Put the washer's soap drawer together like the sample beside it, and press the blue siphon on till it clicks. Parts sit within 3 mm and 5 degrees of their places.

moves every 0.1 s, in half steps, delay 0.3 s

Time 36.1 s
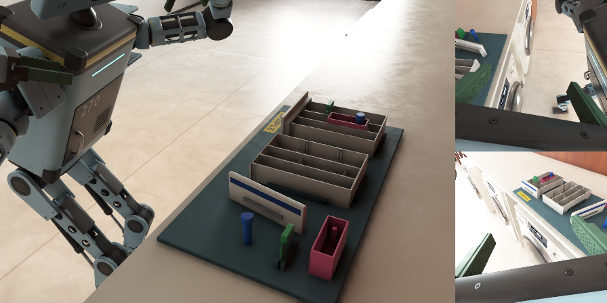C532 R419569441582538544551489415110e358621397 L470562533470554422415521548110e487595619

hold
B504498505
B516493516
B530486530
B541481541
B547479547
B547480547
B540483540
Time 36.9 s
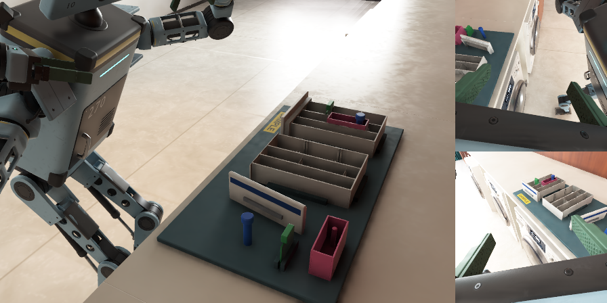C532 R436569437578538550557488419110e380621388 L479561533476554419411521540110e490595620

B527488528
B512495513
hold
hold
hold
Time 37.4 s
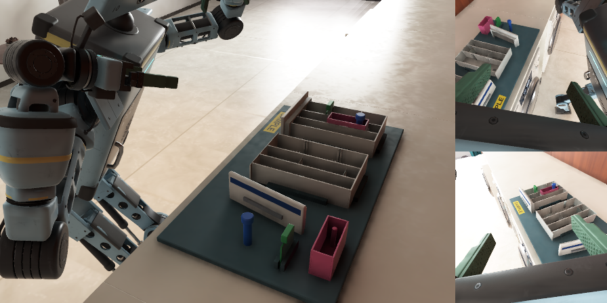C532 R466569433571538560568489427110e415621377 L496562533486554417406521529110e494595622

hold
hold
hold
hold
hold
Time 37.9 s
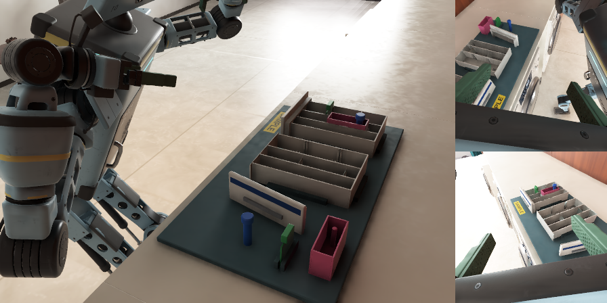C532 R464569434571538560567489427110e414621378 L495562534486554417407521529110e494595622

R503500499
R506500499498498499500
R506500499497498498500
R507500500494498498500e508498498
R513502499492496497500e513496499
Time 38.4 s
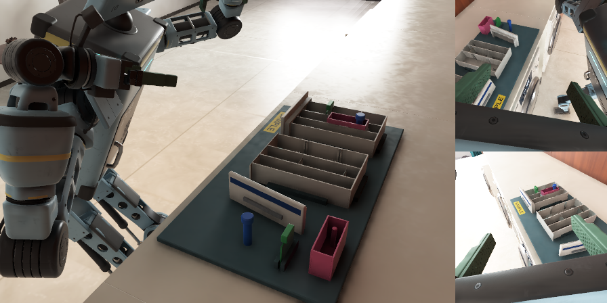C532 R465569434571538560568488427110e414621377 L495562534486554417407521529110e494595622

R517502500491494496500e510496500
R518502498489494495500e510494500
R521502497487492494500e513494499
R524502500486492493500e516494499
R527502499484492491500e517490500
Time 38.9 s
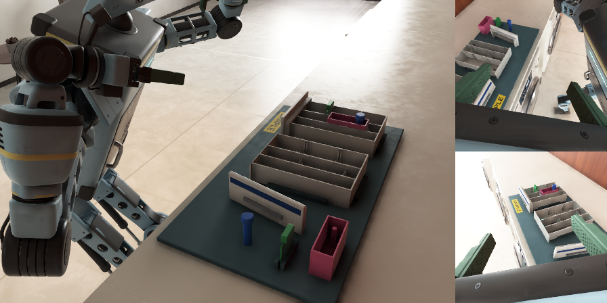C532 R469570433569541560571479433110e417620377 L495562534486554417407521529110e494595622

R530504499483490493500e517490500
R533508498481490492500e517490500
R536510498478490493500e517488500
R537510499477488491500e517486500
R537510499475486490500e522486500
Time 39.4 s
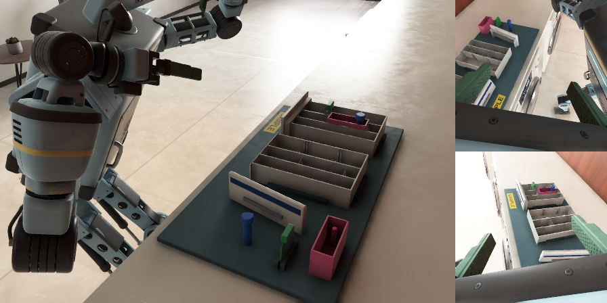C532 R476571433567545559574465443110e421617377 L495562534486554417407521529110e494595622

R540514498475486490500e517486500
R543514498474488492500e516480499
R544516496471488492500e520484499
R542520495470486491500e519482501
R542522495470484491500e514480500
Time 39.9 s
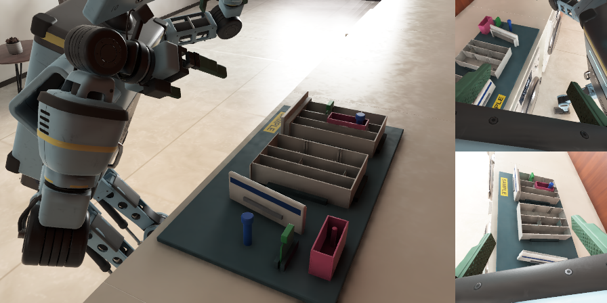C532 R487574433563554556577448463110e426613377 L495562534486554417407521529110e494595622

R543524493468484493500
R543526491468484493500e516482501
R541528487466484494500e510480500
R540530484465484495500e510478500
R538530483466482496500e512478501
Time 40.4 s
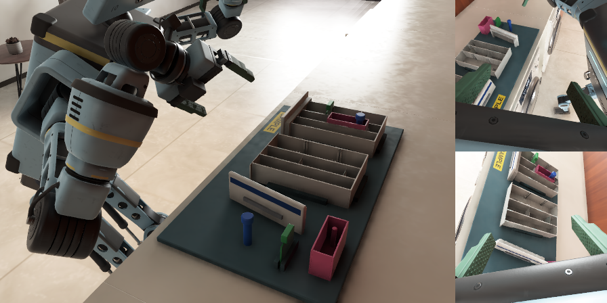C532 R500582430559566546576435497110e431607377 L495562534486554417407521529110e494595622

R536532479466482496500e507480500
R534534475465484498500e507480500
R531534473464484500500e507478500
R528534470466482501500e503478499
R525532466467482502500e498478499
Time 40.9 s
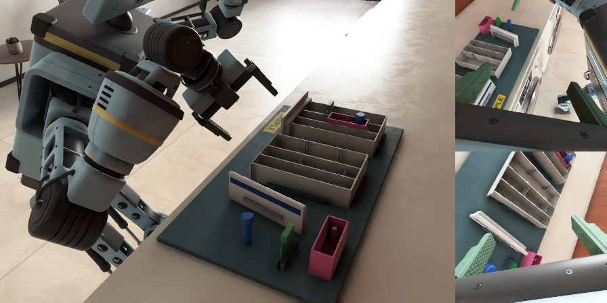C532 R510591424554578531572438531110e434601377 L495562534486554417407521529110e494595622

R522534464469484503500e498482499
R519534462469484503500e498486499
R517532461471484504500e500484500
R514528461471484507500e498482499
R510528461473484508500e500486500
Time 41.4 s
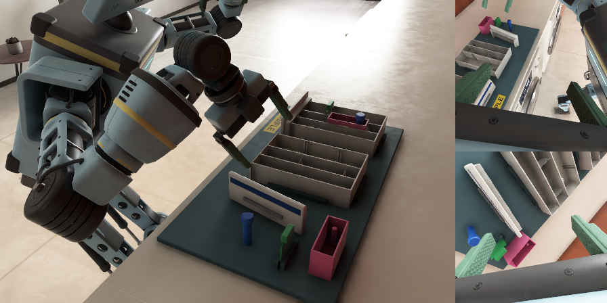C532 R516600416548586516566452558110e434596377 L495562534486554417407521529110e494595622

R507526458474486506500e500492500
R505524460476488507500e498488499
R504522462478488507500e494486498
R502518462481488506500e494488498
R499518466483490508500e500492500
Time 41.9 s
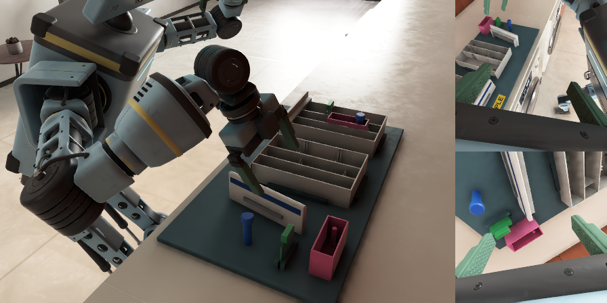C532 R519607404540592499559474577110e434592377 L495562534486554417407521529110e494595622

R500518468484492509500e498494499
R499514473485492507500e498492499
R498512474487492505500e500494500
R497512479489494505500e498496499
R498508482492496504500e499494497
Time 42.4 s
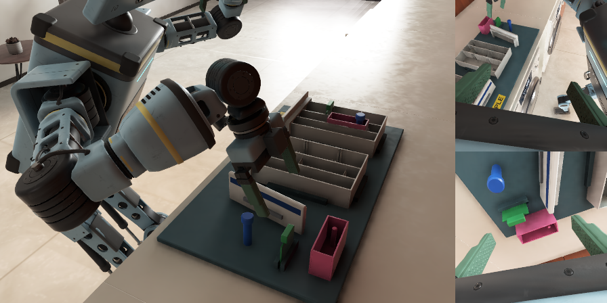C532 R519612394534593487552493585110e433590377 L495562534486554417407521529110e494595622

R499504487495496504500
R498504492496498502500
hold
hold
hold
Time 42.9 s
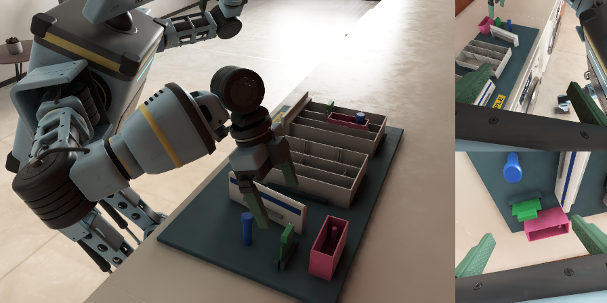C532 R518614391531593483549500587110e432589377 L495562534486554417407521529110e494595622

R506522495499500502460
R512544489501500503460
R516552487501500503460
R515550489499500502467
R511542491
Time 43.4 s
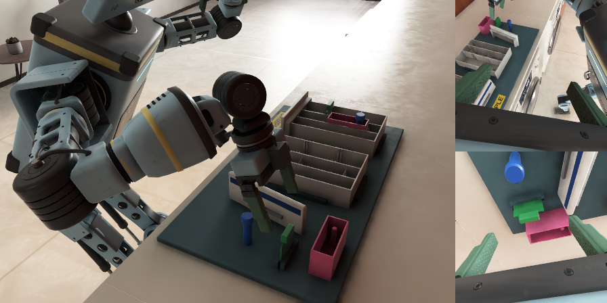C532 R519619389530594483549500587089e433590377 L495562534486554417407521529110e494595622

R507530493
R505516496
hold
hold
hold
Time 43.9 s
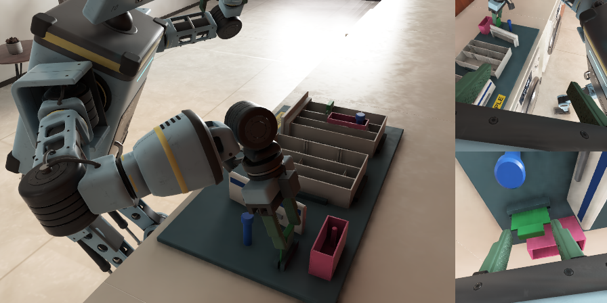C532 R522629387529594482549501587056e433593377 L495562534486554417407521529110e494595622

hold
R500500500500502500474
hold
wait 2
R499496502
R499478502
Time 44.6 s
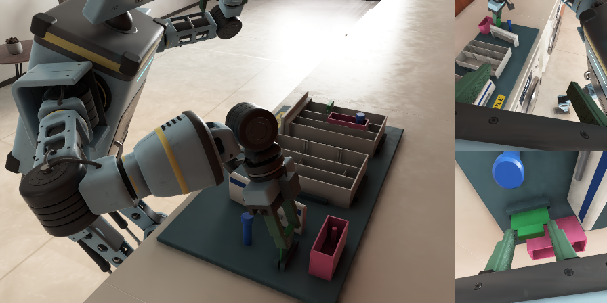C532 R522629387529594482549501587036e433593377 L495562534486554417407521529110e494595622

R500458500
R500438500
R499424504e517474507
R507418529e530466513 Le499496502
R514424561
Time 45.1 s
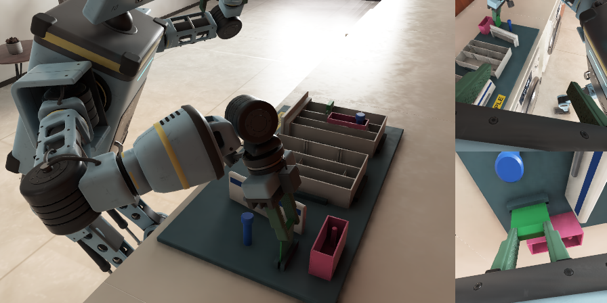C532 R522623387529594482549501587035e435591377 L495562534486554417407521529110e494595622

R521452590502500501500
R526478610503500499500
R528496618504500498500
R527500620
R527502620504500498500e562482545
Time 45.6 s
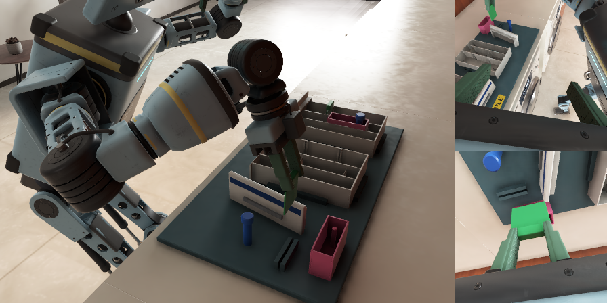C532 R526605403529594483549500587035e448583383 L495561534486554417407521529110e494594622

R527502620504500498500
R528504618504500498500
R529508617504500498500
R526514607504500498500
R520520591
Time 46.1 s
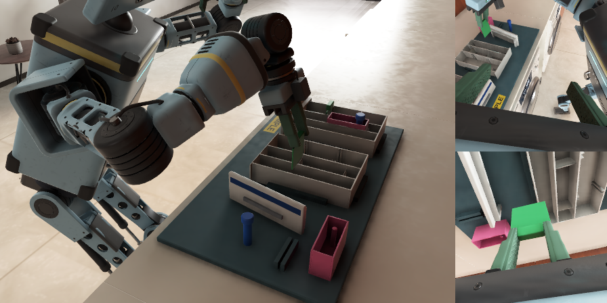C532 R534605436531594485550497587035e465580397 L495562534486554417407521529110e494594622

R516528569503498499500
R512530547
R506526526
R502518508
R500508500
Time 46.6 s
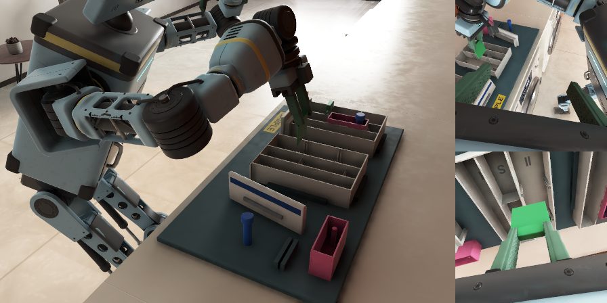C532 R540610461532594488549494587035e477581410 L495562534486554417407521529110e494594622

R500502500
hold
hold
R501506498501500498500
R503512499
R503514499
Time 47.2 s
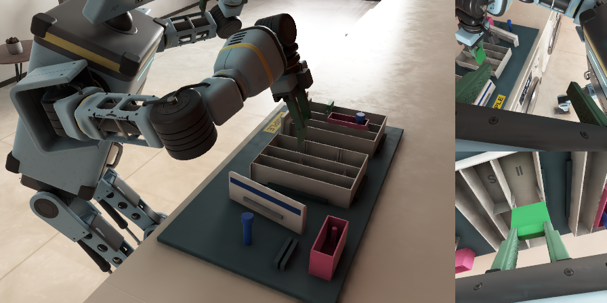C532 R540613463532594488549494587035e478582410 L495562534486554417407521529110e494595622

R500510500
R499506497
R498504496
R498506496
R500506500496500502500
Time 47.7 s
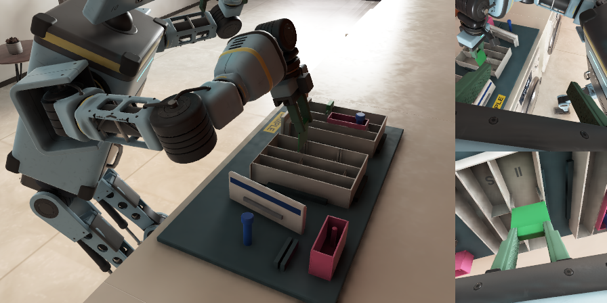C532 R541616463533594489549493587035e477583409 L495562534486554417407521529110e494595622

R502508504489500505500
R504510508487500505500
hold
hold
R500500500500500500500
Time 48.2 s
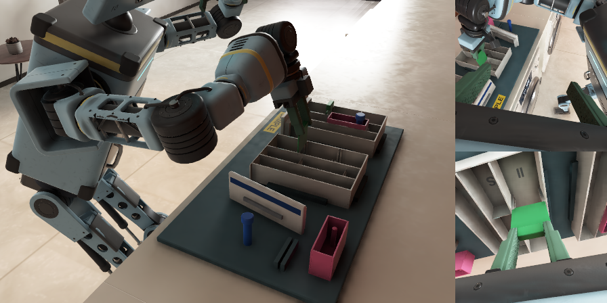C532 R541618463531594484549499587035e479583412 L495562534486554417407521529110e494595622

R500500500
R500502500
R500514500
R500528500
R500534500
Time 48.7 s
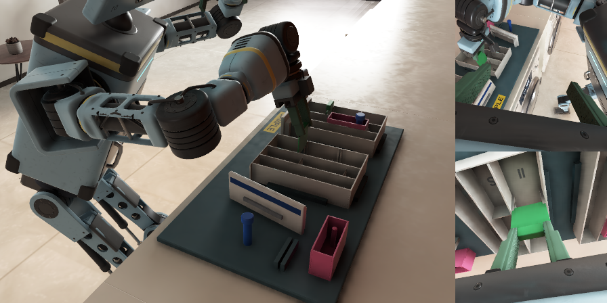C532 R541619463530594482549501587035e480583413 L495562534486554417407521529110e494595622

R500534500
R500528500
R500520500
hold
hold
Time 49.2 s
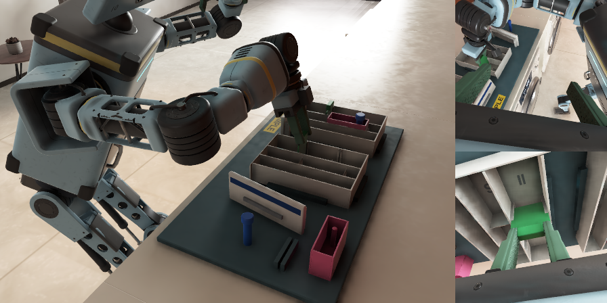C532 R541626463530594482549501587035e480587412 L495562534486554417407521529110e494595622

R500502500502500501517
hold
R500500500500500500500
hold
R499496502
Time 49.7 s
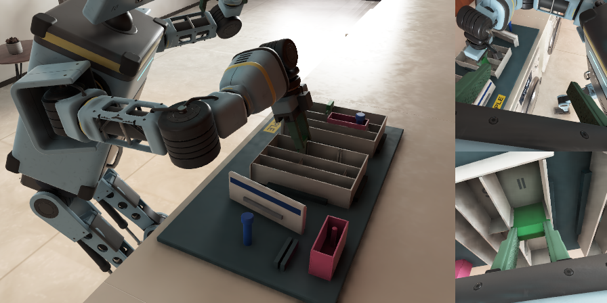C532 R541628463529594483549501587046e480588412 L495562534486554417407521529110e494595622

R492476504
R483454503
R464444478500504500500e480464479
R447444447502508501500e458456452
R439460422501512503500e439468434
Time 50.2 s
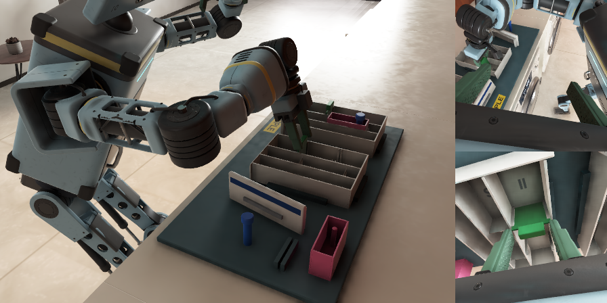C532 R539623464530594482549501587052e479585412 L495562534486554417407521529110e494595622

R438482407501514503500e432486429
R442496400502514504500
R445500400502514504500
R449502407501512503500
R456504419501510503500
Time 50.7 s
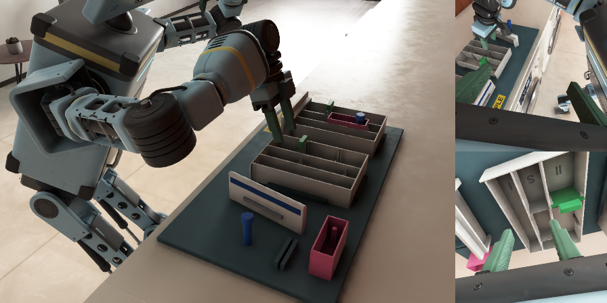C532 R525614446527594481557500582052e463579394 L495562534486554417407521529110e494595622

R466508433499508502500
R475510449499506502500
R487512467
R495510482
R497506493
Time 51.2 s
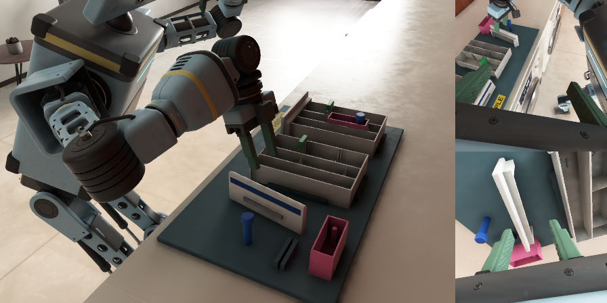C532 R512616422523595479565501576052e446584382 L495562534486554417407521529110e494595622

hold
hold
hold
R506516495500500500492
R510532492
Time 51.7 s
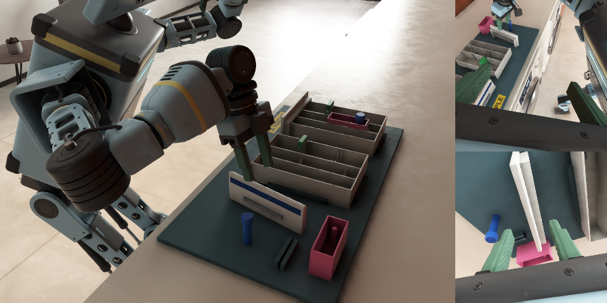C532 R511617420523595479565501576052e444585381 L495562534486554417407521529110e494595622

R511540491
R511538491e493506495
R507530493
R505518496501500498500
R501512498
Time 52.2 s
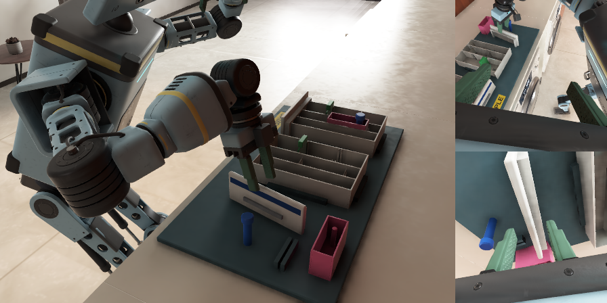C532 R514626418523595479565501576044e443587381 L495561534486554417407521529110e494594622

hold
R500500500
hold
R500498500500500500460
R500500500500500500460
R500500500500500500460
R500500500500500500470
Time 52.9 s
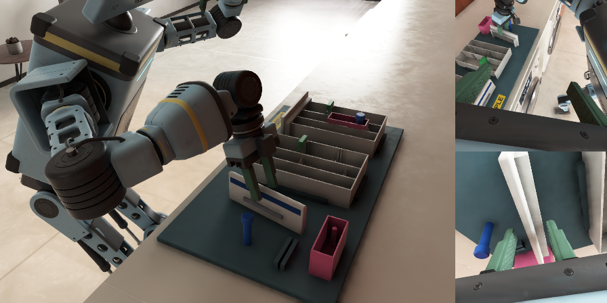C532 R514628417523595479565501576044e443588380 L495562534486554417407521529110e494594622

hold
hold
R500496500
R500478500
R501454506500506500500
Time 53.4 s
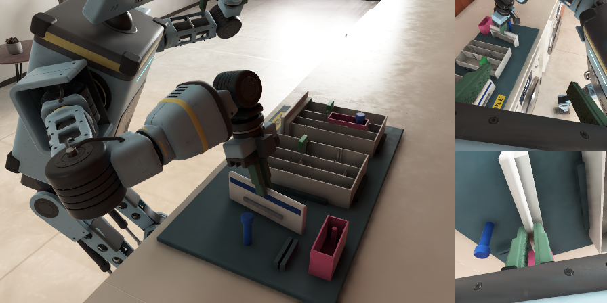C532 R514627417523595479565501576009e443588380 L495562534486554417407521529110e494594622

R501430520500526500500
R501418537500548500500e550448534
R503438560498562499500e561432549
R502468574497568501500e563428560
R502490579499568502500e554424566
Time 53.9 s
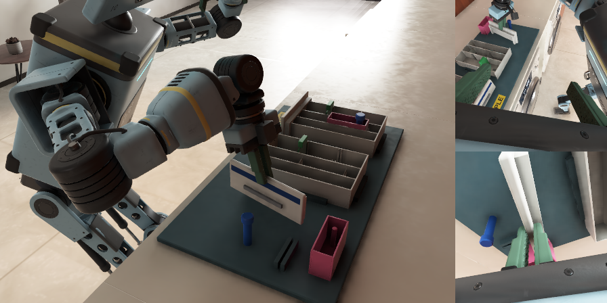C532 R514616420520595477575500566009e449581385 L495562534486554417407521529110e494594622

R503496577500570500500e546424570
R503500577500570500500e545442572
R502500579500568500500e546464570
R502502582498564499500e546480568
R504502580498558499500e541486564
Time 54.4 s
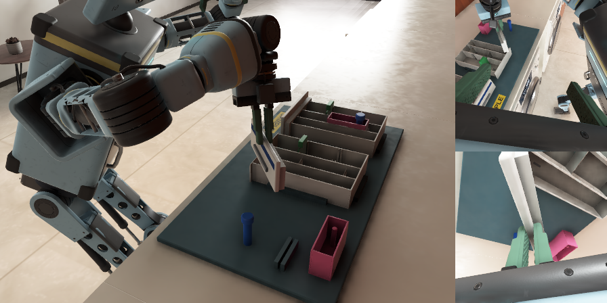C532 R515609440501595468600502507009e464562403 L495561534486554417407521529110e494594622

R503506570500544500500
R503510556500532500500
R502510536501518498500
R502510518501508498500
R502506508
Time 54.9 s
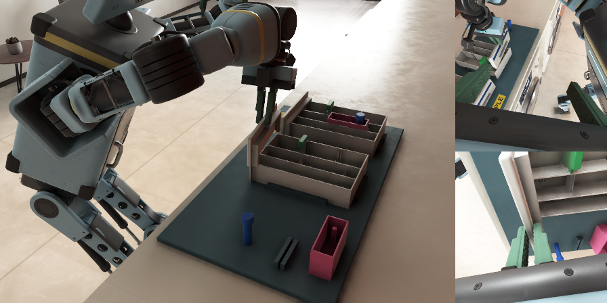C532 R516611462484594471589501454009e475559420 L495562534486554417407521529110e494594622

hold
R500500500
hold
hold
R498504499500498500500
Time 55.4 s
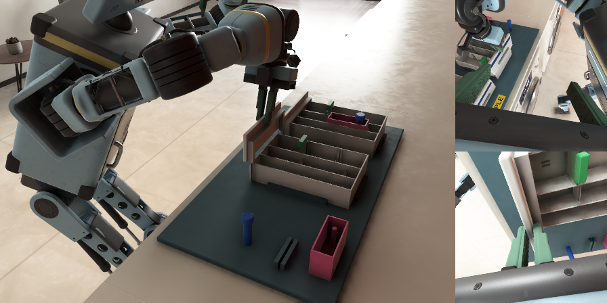C532 R516613465483595472587501450009e476559421 L495562534486554417407521529110e494594622

R498510499501498498500
R498512499
R500512500
R500512500
R500510500
R500506500
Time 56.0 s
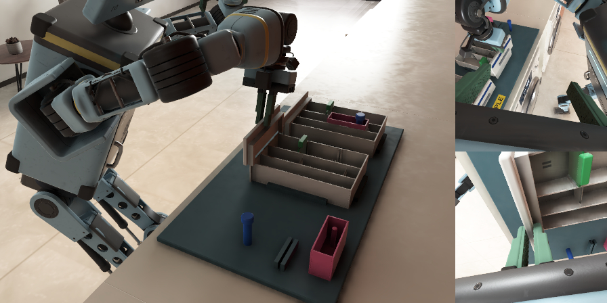C532 R516615465484595472587500451009e476561420 L495562534486554417407521529110e494595622

hold
hold
hold
R500516500
R500532500
R500538500
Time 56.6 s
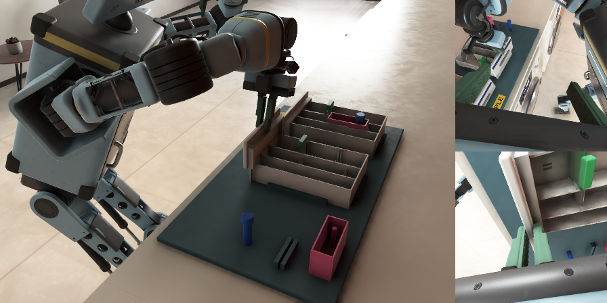C532 R516617465484595472587500451009e476561420 L495562534486554417407521529110e494594622

R500534500
R500528500
R500522500
hold
hold
